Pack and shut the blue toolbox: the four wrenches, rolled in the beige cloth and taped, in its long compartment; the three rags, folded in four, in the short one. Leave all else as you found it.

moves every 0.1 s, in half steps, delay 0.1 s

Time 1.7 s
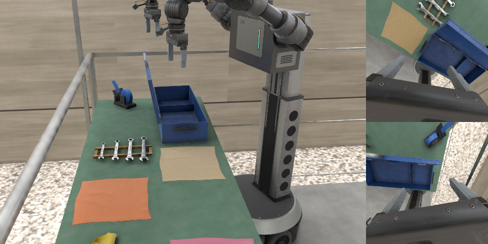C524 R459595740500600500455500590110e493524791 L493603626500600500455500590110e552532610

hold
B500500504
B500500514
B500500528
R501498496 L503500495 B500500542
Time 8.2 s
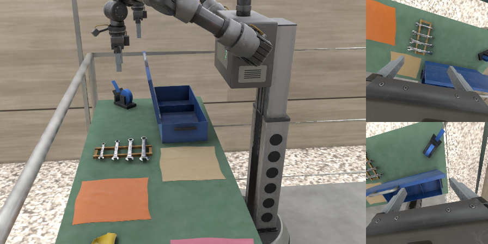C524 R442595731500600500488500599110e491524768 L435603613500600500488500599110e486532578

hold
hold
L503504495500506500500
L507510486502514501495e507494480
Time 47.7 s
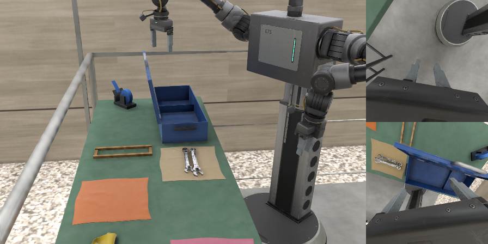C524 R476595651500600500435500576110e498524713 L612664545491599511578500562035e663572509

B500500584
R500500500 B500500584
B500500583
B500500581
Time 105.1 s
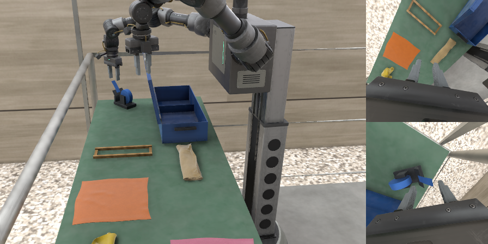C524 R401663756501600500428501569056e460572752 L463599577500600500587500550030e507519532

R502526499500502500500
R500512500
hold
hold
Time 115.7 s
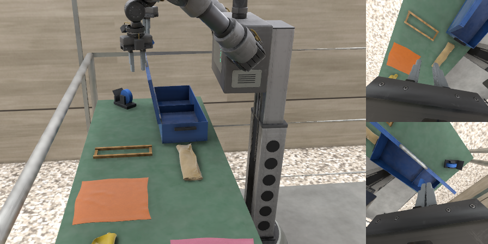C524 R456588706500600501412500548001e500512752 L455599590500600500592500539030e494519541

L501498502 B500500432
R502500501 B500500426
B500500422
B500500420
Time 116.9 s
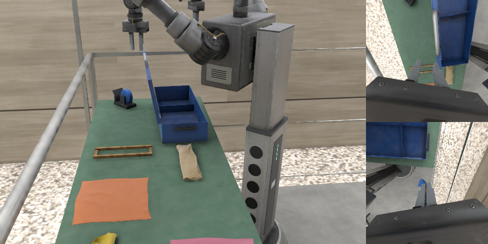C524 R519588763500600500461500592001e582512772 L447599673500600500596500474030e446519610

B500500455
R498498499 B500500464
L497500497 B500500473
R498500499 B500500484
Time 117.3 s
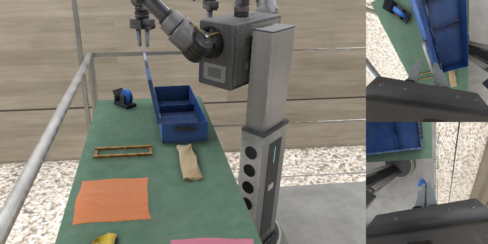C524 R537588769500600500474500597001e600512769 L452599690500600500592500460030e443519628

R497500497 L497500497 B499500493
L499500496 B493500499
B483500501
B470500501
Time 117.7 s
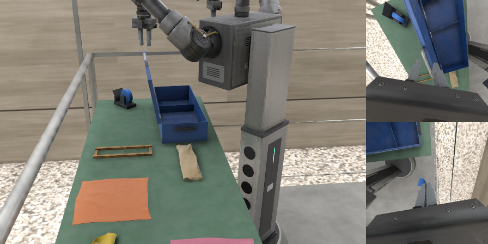C524 R540588770500600500477500597001e604512767 L454599692500600500590500457030e443519630

B458500500
B449500500
R507496494 B443500500
B438500500
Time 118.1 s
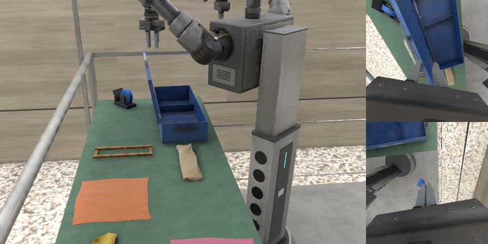C524 R552588757501600500477500597001e616512755 L466599680500600500591500457030e455519618

B436500500
B436500500
B440500500
B446500500
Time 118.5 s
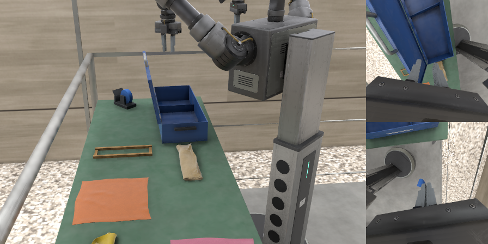C524 R572588738500600500477500597001e635512736 L485599661500600500591500457030e474519599

B455500500
B465500500
B477500500
hold
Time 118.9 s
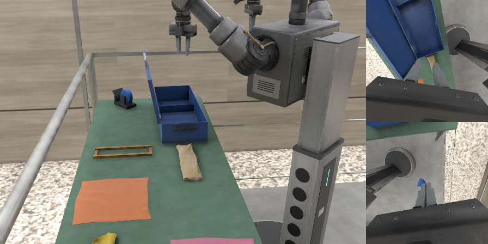C524 R587588723500600501477499597001e649512722 L500599646500600501591500457030e488519585

B499500505
B500500513
B500500524
L500498494 B500500535
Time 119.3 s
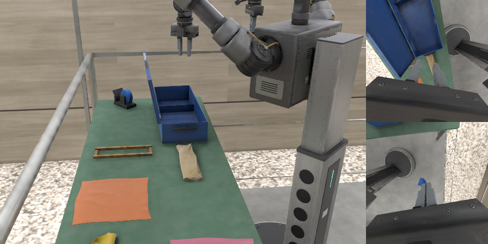C524 R585588722500600500475500597001e649512720 L500599643500600500591500459030e490519581

R500496492 B500500545
L498500494 B500500552
B500500560
B500500567
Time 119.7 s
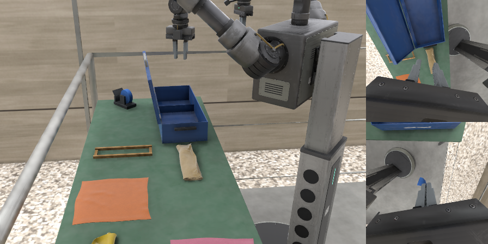C524 R570588716500600500463500593001e632512723 L496599627500600500596500471030e493519565

B500500573
L501498496 B500500576
R501498496 B500500579
B500500581
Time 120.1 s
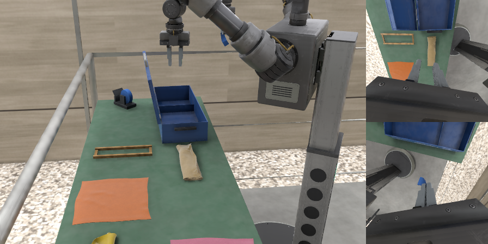C524 R545588704500600500445500583001e605512724 L491599601500600500600500492030e502519539

R500500500500498500500 B500500581
R500500500 B500500579
B500500575
B500500572
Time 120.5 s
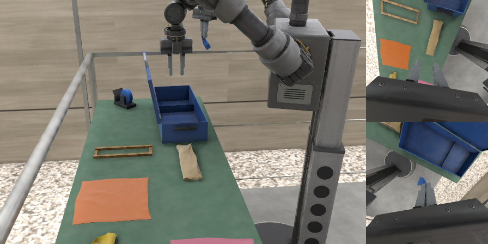C524 R521588683500600500426500567001e575512717 L494599570500600500599500516030e519519513

B500500567
B500500559
R501500502 L501500502 B500500551
R501500504 B500500542
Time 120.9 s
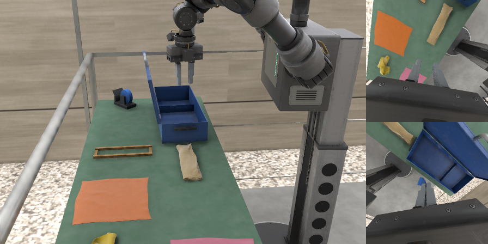C524 R506588661500600501414500551001e551512706 L502599545500600501594500535030e538519495

Re506496500 B500500533
R501500504 B500500523
L501498504 B500500513
R501500504 L499500504
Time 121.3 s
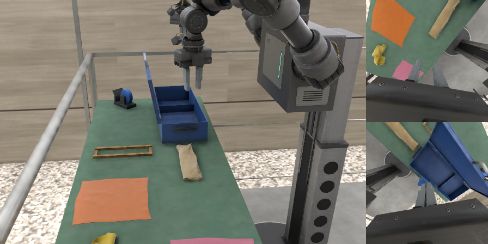C524 R500588650500600501409500541001e541512698 L507599534500600500589500545030e549519487

R501500504
L499500502
hold
hold
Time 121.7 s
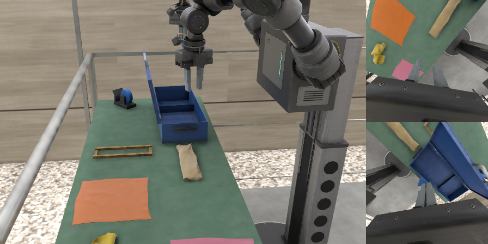C524 R499588649500600500409500541001e540512698 L508599534500600500589500546030e550519487

hold
R503512489499496498500
R506526478499494498500
R508536467499492498500
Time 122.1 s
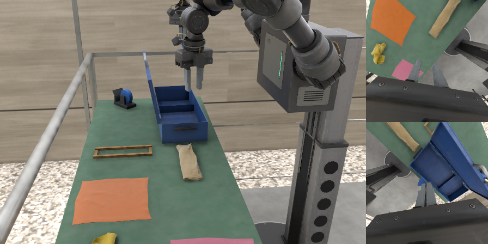C524 R500589648501600500408500540001e539512697 L508599533500600500589500546030e549519487

R510542460499490496500
R512548453499486496500
R513554449499486496500
R515560446498486494500
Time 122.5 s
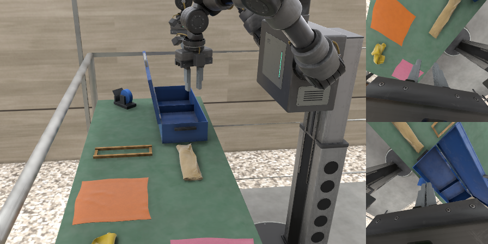C524 R502598640503600500406503533001e533515693 L508599534500600500589500546030e549519487

R516564444498484494500e456522452
R515566440498484494500
R515568440498484494500
R515570440498484494500
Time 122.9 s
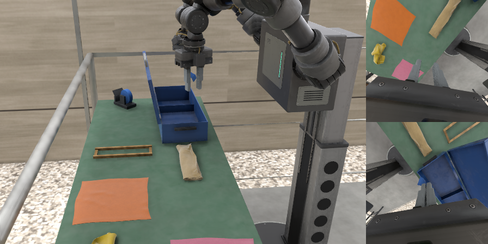C524 R505612628507600501403507522001e523520683 L508599534500600500589500546030e549519487

R516572442498484492500
R512570445500486492500
R511570449500486492500e464544435
R510568454498488492500e469544444
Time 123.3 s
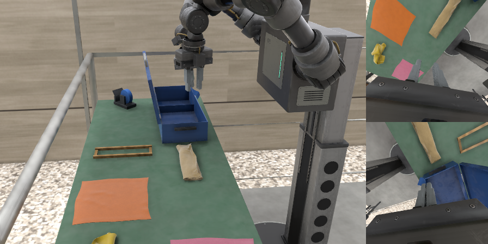C524 R508627615513599502401513511001e512530670 L508599534500600500589500546030e549519487

R510568458498490492500e470550450
R506572459497490490500e470558450
R502576462498490486500
R498580463500492484500
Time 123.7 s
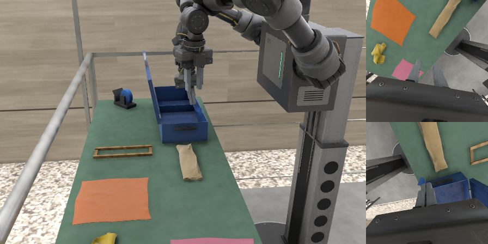C524 R510643606519598502402519502001e506541657 L508599534500600500589500546030e549519487

R497584464499492482500
R493584465499492480500
R493582467499492480500
R492576471499492482500
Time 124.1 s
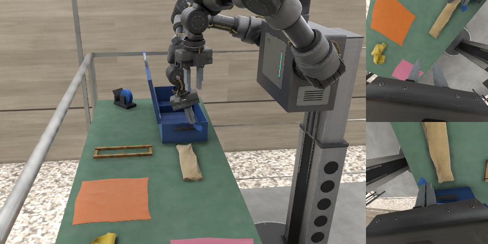C524 R509660598533594504406533496001e500558646 L508599534500600500589500546030e549519487

R493568473498494484500
R494552479499496488500
R496538485499496490500
R498520492
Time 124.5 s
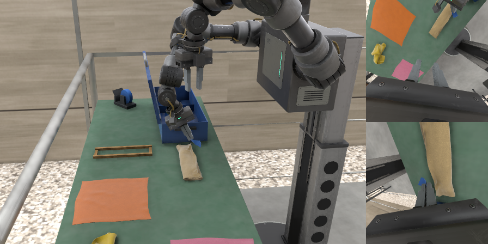C524 R507675592545589505411545492001e500573635 L508599534500600500589500546030e549519487

hold
hold
hold
R500500500
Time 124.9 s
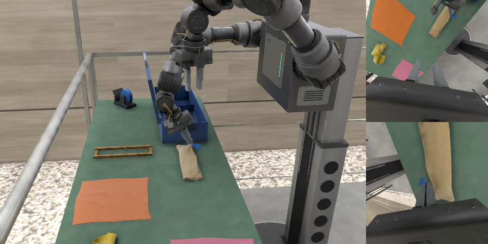C524 R507678591547588505412547491001e501576633 L508599534500600500589500546030e549519487

hold
L500502500500500500497
L504516507502500501507
L507534513505498505490
R500502500 L513550517506498507494
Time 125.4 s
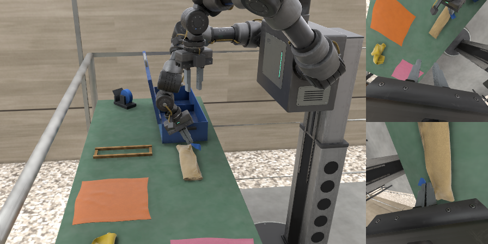C524 R507678591547588505412547491001e501576633 L508600534500600501589500546028e549520487

R498504501 L513560519508498508492
L514570523510498508500
R498502501 L517576526511496510488e478544481
R498504501 L518582530511496511500e476546486
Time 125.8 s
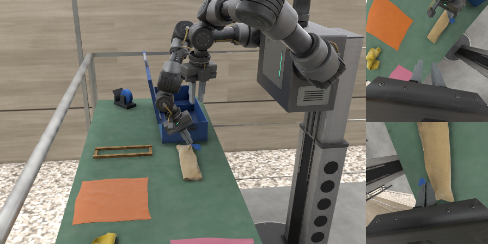C524 R507678591547588505412547491001e501576633 L510613538494600506588502547015e545528482

L519584532511496511497
R498504501 L519584534513498511500
R498504501 L518584535513498511495
R498504501e499516504 L516582535513496511500
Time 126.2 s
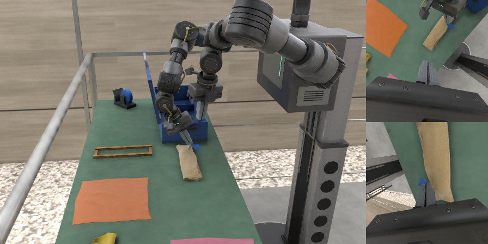C524 R506679591547588505412547491001e501577632 L514631545486598515587505550003e538539480

R498504501 L516576535511496511500
R498504501 L514572538511496511500
R498504501 L513568542513496511500e466570519
R498506501 L513570548514496513500e464580526
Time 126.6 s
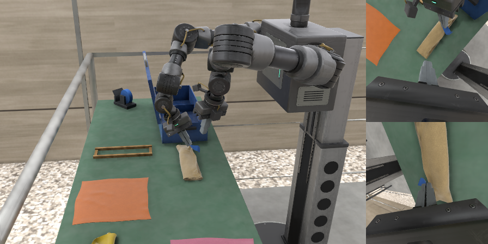C524 R506680591547588505412547491001e500579633 L517648553477595523585508553000e530555483

R498508499e500514500 L510570553514496513500e463588533
R496508499 L508570562516496512500e467596538
R496508501 L507570566516496512500
R496506501 L507568566516496514500
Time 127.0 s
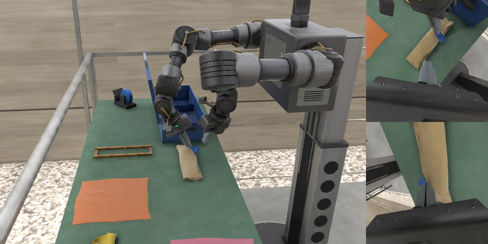C524 R505682591547588505412547491001e501582632 L520664565468589532582509556000e522573490

R498506499 L508562562514496515500
R498506499 L507556556513496511500
R498506499 L506550554513498509500
R498506501 L503540541509498510500
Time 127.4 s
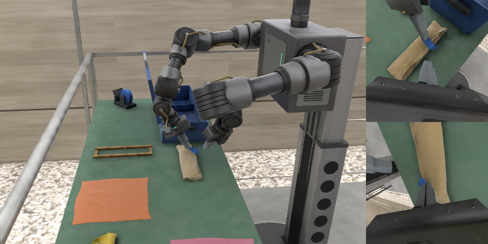C524 R504683591547588505412547491001e501583631 L521677578459582540579510560000e521597496

R500504500 L502530531506498509500
R500502500 L500514516
L500504506
L501500502
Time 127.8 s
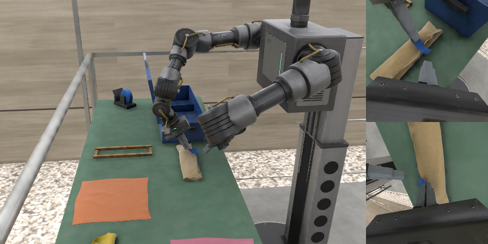C524 R504684591547588505412547491001e501584631 L522684585455578543578511562000e525612495

hold
R500500500498500501500
R501498496492500502500 L503500495
R502498493486500504500 L504500493
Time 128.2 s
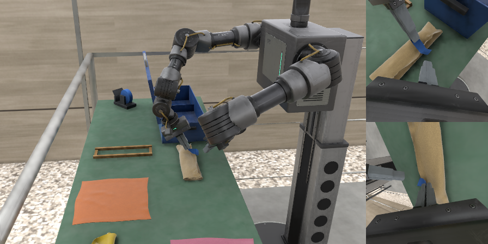C524 R504684591546588505412547490001e501584631 L522684585455578543578511562000e525612495

R503496489479500506500 L506500490
R504496484473500507500 L505500486e507498481
R505494480469500508500 L506500484e510500477
R506492478467500507500 L508500483502500499500e514502476
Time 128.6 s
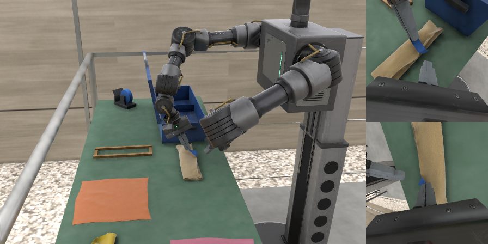C524 R505684588543590492410541484001e498584641 L523684583455578543578511562000e527613492

R506490478465500507500 L507500481e516504473
R506490478463500510500 L507500481e518508473
R507492480463500510500 L507500481e519510472
R507492480467500509500 L509500481e521510472
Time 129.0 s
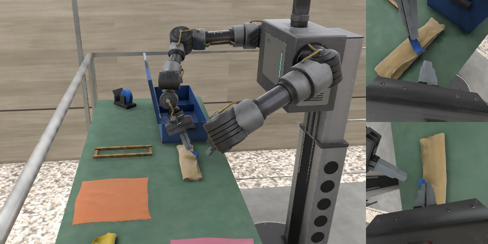C524 R506682583537588469408530475001e497586656 L525684579455578544578510562000e530614487

R506492484471500508500 L507500481
R504492484475500507500 L506502482
R504496491483500505500 L504502484
R500498494488500503500 L504502484
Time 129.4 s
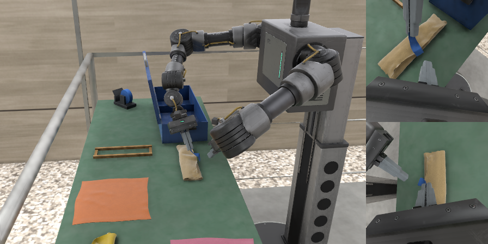C524 R507680580532581451406518469001e498591667 L526685575455578544578510562000e534615481

L502502485
R499504498498500499500 L500504485
R499510498 L501506487
R498514501 L501508487
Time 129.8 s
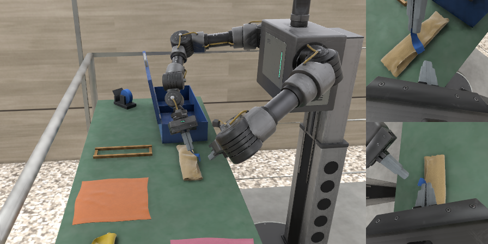C524 R507680579531578446406515469001e498593669 L527685572455578544578510562000e538617476

R498512501 L499508488
R498512501 L499508490
R498512499 L500508492
R498510501 L498506494
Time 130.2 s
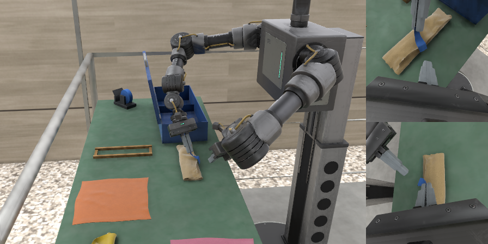C524 R507683579531578446406516469001e499595669 L527687569455578544578510562000e542619473

hold
hold
hold
hold
R499500498 L501502502494504502500
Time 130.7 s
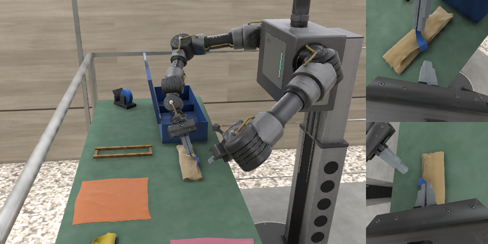C524 R506684579531578446406516469001e499596668 L526688569455578544578510562000e543619472

L501502502487508506500
L497502505482510509500
L498504507476512511500
R498500501 L498506507472516512500
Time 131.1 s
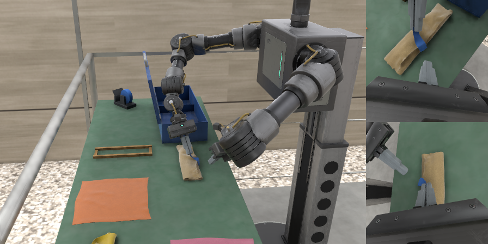C524 R506684578531578446406516469001e499596668 L526688569454579540580518557000e539618476

R498502501 L498506507471518514500
R500502500501498502500 L496506507469516515500e412440650
L494506508468516513500e417436686
R499500502 L491506506470516512500e446448684
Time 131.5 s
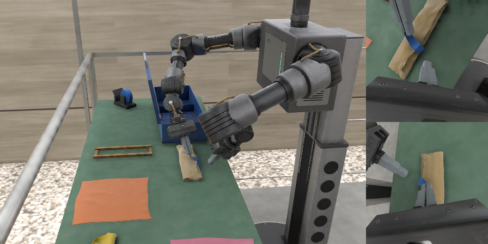C524 R506685578531579446406515468001e499596668 L526689571450582529584537541000e523609498

R499502502 L489508505472514512500e473466664
L489506507478510510500e490478633
R499502496 L491506506484508508500e500484601
L489506507489504505500
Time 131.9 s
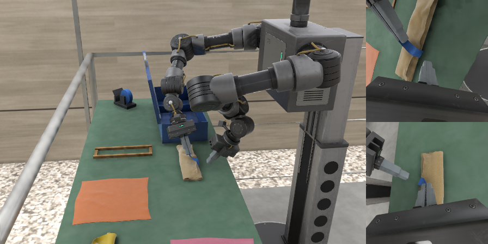C524 R506685579531579447406515468001e499596668 L524690573446582520584550523000e516601531

L490508509
R496500501 L489512511
R496500499 L486512510
R496500499 L487510507
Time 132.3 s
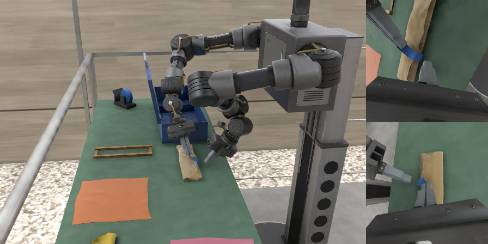C524 R505685578531579447406515468001e499596667 L522692575444581517583553519000e516600537

R498500499 L489506507
hold
R500500500 L498500501
hold
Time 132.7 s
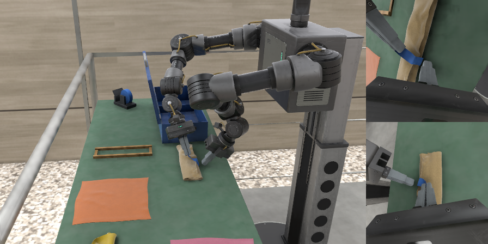C524 R505685578531579447406515468001e499596667 L520694576444581517583553519000e516601534

hold
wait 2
L502500499
hold
R500500500
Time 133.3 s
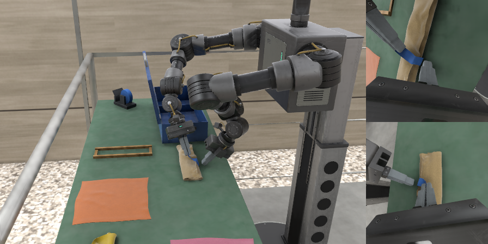C524 R505685578531579447406515468001e499596667 L520694576444581517583553519000e516601533

hold
hold
L498500501
L494500500
L487500499e503502479
